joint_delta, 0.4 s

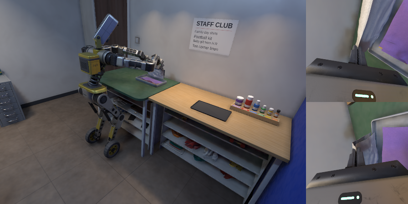R joints 78 62 -76 95 56 -58 -47, 607 -350 966, 71 -4 -70, -70 4 -72, 2. L joints 95 -18 -103 48 -121 65 -15, 618 -144 966, 72 -4 -69, -69 3 -72, 2. Torso joints 367. Base. Camera -845 -1287 1451, 72 51 -47, 61 -79 6

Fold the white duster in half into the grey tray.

R465528493543466525539498 L487517478567471509564498 B500500500
